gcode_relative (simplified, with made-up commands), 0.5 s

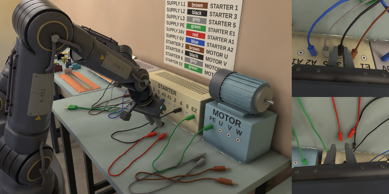R 489 -177 86, 47 15 -87, -31 95 0, 21. L 618 65 79, 50 0 -87, -1 100 0, 12. Base. Camera 6 -831 526, 52 76 -39, 83 -56 0

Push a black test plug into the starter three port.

T1 G91 G1 X-1.5 Y0.2 Z0.8
T2 G91 G1 X22.6 Y-0.6 Z0.6 A0.1 B-1.5 C-0.1 S0.0
M100 (base) -0.7 0.0 0.0
